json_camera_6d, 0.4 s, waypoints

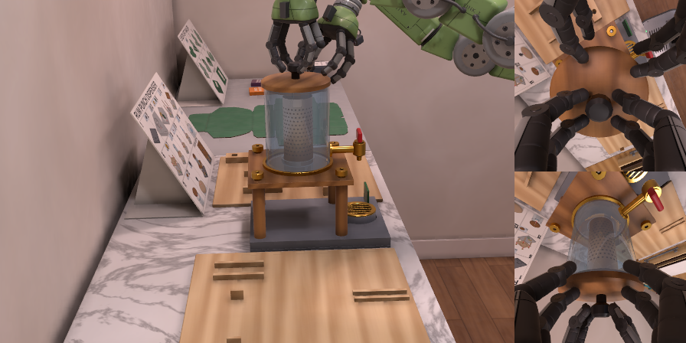R 132 -219 1566, -41 90 -13, 70 22 -68, 55, tips 19 -36 146, 18 35 146, -18 34 146, -18 -35 147. L 81 -225 1509, 4 94 35, 85 16 -51, 27, tips 19 21 146, 18 -22 147, -18 -22 147, -18 22 147. Base. Camera 697, -4 -94 -35
{"right": {"position": [0.132, -0.219, 1.566], "rotation": [0.579, 0.371, 0.726, 0.703, 0.225, -0.675], "gripper": 0.055, "thumb": [0.019, -0.036, 0.146], "index": [0.018, 0.035, 0.146], "middle": [-0.018, 0.034, 0.146], "ring": [-0.018, -0.035, 0.147]}, "left": {"position": [0.081, -0.225, 1.509], "rotation": [0.530, -0.317, 0.787, 0.847, 0.155, -0.508], "gripper": 0.027, "thumb": [0.019, 0.021, 0.146], "index": [0.018, -0.022, 0.147], "middle": [-0.018, -0.022, 0.147], "ring": [-0.018, 0.022, 0.147]}, "base": [0.000, 0.000, 0.000]}

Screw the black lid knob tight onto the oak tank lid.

{"right": {"position": [0.132, -0.215, 1.568], "rotation": [0.583, 0.364, 0.726, 0.702, 0.224, -0.676], "gripper": 0.055, "thumb": [0.019, -0.036, 0.146], "index": [0.018, 0.035, 0.146], "middle": [-0.018, 0.039, 0.147], "ring": [-0.018, -0.038, 0.147]}, "left": {"position": [0.080, -0.226, 1.510], "rotation": [0.540, -0.314, 0.781, 0.841, 0.157, -0.518], "gripper": 0.009, "thumb": [0.018, 0.012, 0.147], "index": [0.018, -0.012, 0.147], "middle": [-0.018, -0.011, 0.147], "ring": [-0.018, 0.013, 0.147]}, "base": [0.000, 0.000, 0.000]}
